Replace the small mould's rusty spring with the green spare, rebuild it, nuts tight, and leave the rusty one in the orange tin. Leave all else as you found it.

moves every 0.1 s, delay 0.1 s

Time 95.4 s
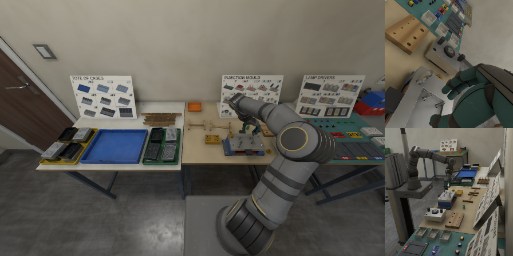C547 R573631366501600501592500461034t513517604i520563605m506563605e565566302 E500548

R461504510499554501500
R464507509499551500500e478535537
R468511508499545500500e472526528
R477513506500532500500e475515518
R486512504501519500500e483508510
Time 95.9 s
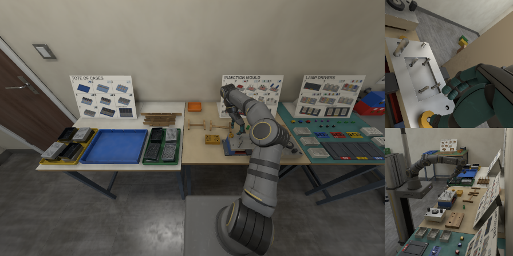C547 R557634369500600499539499408034t513517604i520563605m506563605e555579317 E500548

R494508502e492503504
hold
R500501500
R501500500500500501500
hold
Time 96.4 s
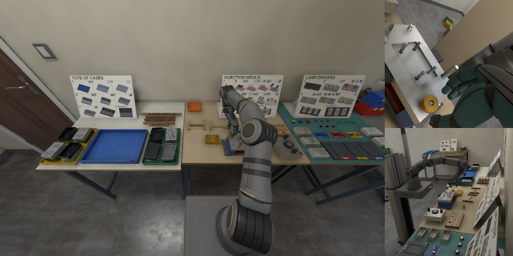C547 R555637370501600500529500404034t513517604i520563605m506563605e553580318 E500548

hold
R503504498
R505508497
R506514496
R506516497
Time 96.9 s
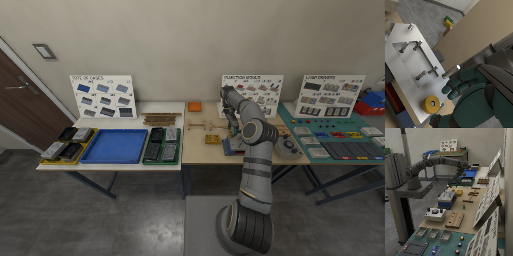C547 R556639370500600500529500404034t513517604i520563605m506563605e554580317 E500548

R503516498
R502513499t500502500i500498500m500497500
R500508500t500504500i500496500m500495500
Ri500496500
R500501500t500504500i500496500m500495500
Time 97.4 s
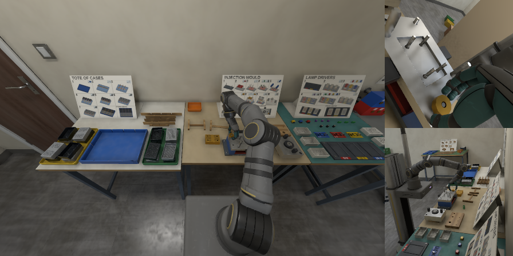C547 R557644369500600500529500404029t513519604i520560605m506560605e555581318 E500548

Ri500496500m500495500
Rt500503500i500496500
Rt500503500m500501500
Rt500507498i500497499m500496498
Rt501515496i499493498m499492497
Rt501516496m499491497
R501500500500498500500t501514496i499493498
R501500500499487500500t501515496i499491498m500492497
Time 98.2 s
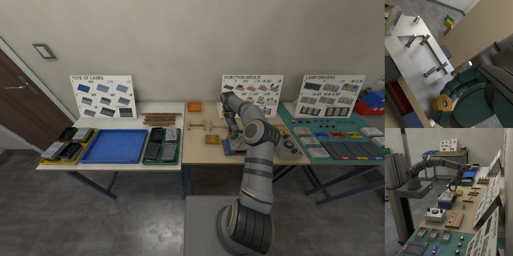C547 R557645369500600500529500404020t513523604i520556605m505556605e555581318 E500548

R501500500499473500500e507494494
R501500500500455500500e515488488
R501500500501440500500e523482481
R500499500501430500500t502518494i499491497m500491497
R500499500500427500500t502520493i499490497m500490497
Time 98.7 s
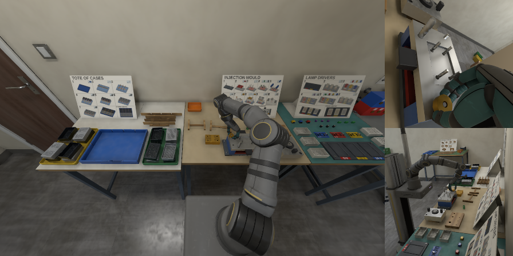C547 R557645369500600500583500444020t512523604i520556605m505555605e561575312 E500548

R500499500500426500500t503523492i499489496m500489496
R500499500500427500500
R501500500500427500500t503522492
R500500500500427500500t503521493i498491497m499490496
R500500499500426500500e514479447
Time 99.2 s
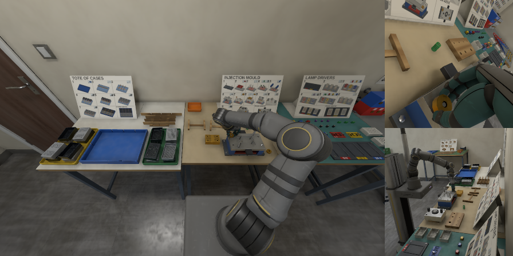C547 R557645369500600500586500551019t512523604i520555605m506555605e568561293 E500548

R500500499499427501500t503519494m499492497
R500500499499431501500
R501500500500437501500i499489497m500491496
R501500500501440502500t501519493i499488497m500490496
R501500500501442502500t501520493i499487497m500489496
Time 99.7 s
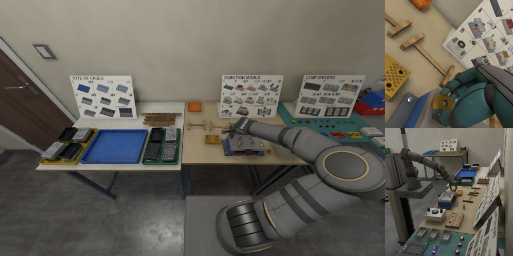C547 R557645369501600499501501600019t514524604i520557605m505555605e583564276 E500548

R501500500500441502500i499486496
R501500500499436501500
R501501500499431501500t501519493i498487496e521563526
R501501499500427501500t501517494i498488496m500490496e499530540
R500501499500425502500t500516495i498489497e481503552
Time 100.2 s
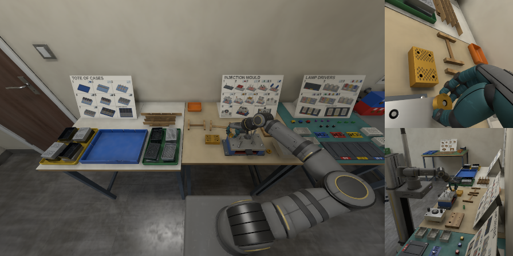C547 R557645369501600499418501557019t513525604i521557605m505556605e599593281 E500548

R500500500500425501500t501515495i498489497m501491497e469492560
R500500500500425501500e461496564
R501500500500426500500i498490497e453498563
R501500500500428500500e448501557
R501499500500439499500e452499545
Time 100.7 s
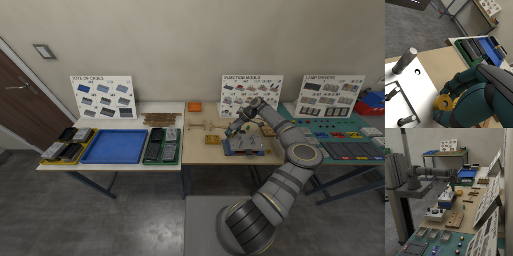C547 R557645369499600500413499450020t512524604i520556605m506556605e583592307 E500548

R501499500500452499500t503517494
R501499500500472498500
R501499500500487499500t503515496i498492498m499492497
Rt502513496m499493497
R501499499500499499500
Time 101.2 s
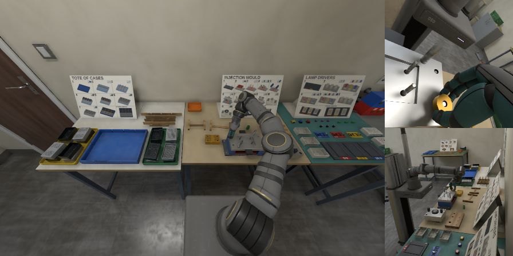C547 R557645369499600500442499418020t512523604i520556605m505555605e574593315 E500548

Rt502515495m500492497
Rt503519494i499490497m500491497
R501500500500502500500t502516495i499491497m500492497
R501500500500513500500t501505499i500497499m500497499
R501500500500527500500t500499500i500501500m500501500
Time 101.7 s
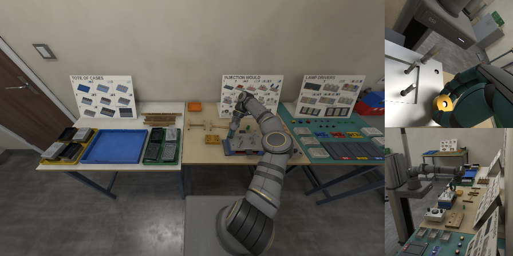C547 R557645369500600500440500420020t512523604i520556605m505555605e574593314 E500548

R501500500500546499500t500498500i500502500m500502500e526485473
R501500500500561500500t501498500i499502500m500502500
R501499499500570500500t501498500i500503500m500502500
R500498499500574501500t501495500i500505500m500505500e526462442
R500498499500575501500i500505500m500505499
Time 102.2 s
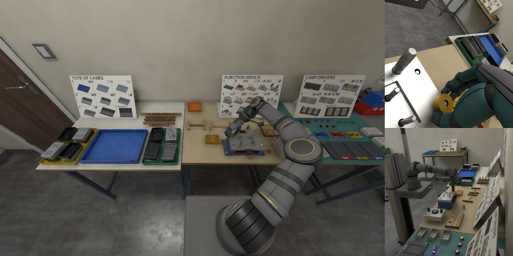C547 R557645369501600500400501494028t512520604i519560605m505559605e586583297 E500548

R499499499500575501500i500503500
R499500499500575501500m500502500e477445455
R499500500500574500500
R500501500500570500500
R500502500501565499500
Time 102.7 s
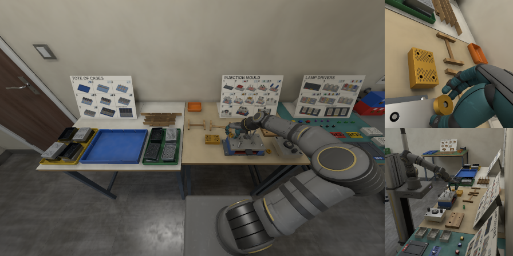C547 R556645369500600498450502587035t513516604i519563605m505563605e575560280 E500548

R501500500501554499500t500500501
R501498500502541499500
R502498501502529500500m501500500
R501498501501523500500
R500498501500521500500
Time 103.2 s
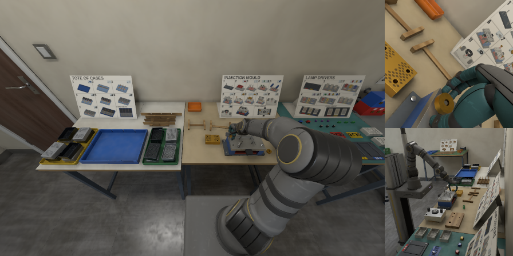C547 R557645369500600499510501600035t513516605i520563605m506563605e551550281 E500548

R500498501500521499500
R501498501501522499500
R501499501500529499500
R501500501500542500500e503505511
R500500502500555500500e514511522
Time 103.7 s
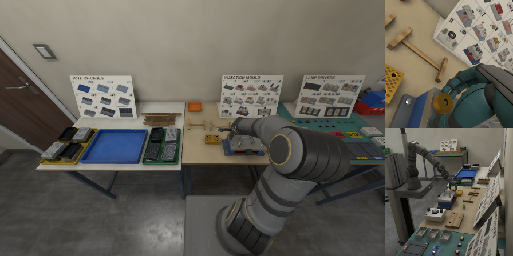C547 R557645369500600498548502588034t513516605i519563605m506563605e549550283 E500548

R501499502501565499500e527521534
R500498502501570499500e535533547
R500498501501573499500e538547554
R500499501500574499500e532556556
R501501499499575500500
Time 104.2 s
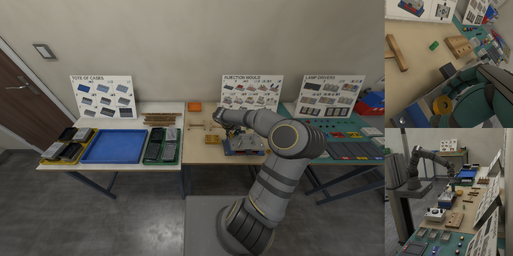C547 R557644370500600501600500504034t513516605i519563605m506563605e562564301 E500548

R501502499498574500500
R500502498499574500500
R499501499499570500500
R500501499499559500500e488524519
R500500499499545500500t500504499i501498500m499498500e477506512
